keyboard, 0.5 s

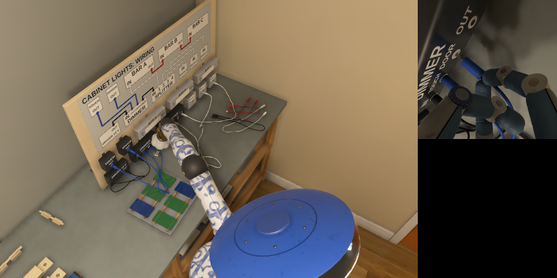R -273 1314 1061, -33 93 19, 79 38 -48, 12, tips 0 28 100, 7 -1 141, -7 -2 142. Base. Camera 1360, 0 76 65, 100 0 0

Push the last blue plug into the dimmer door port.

> a4 w3 z3
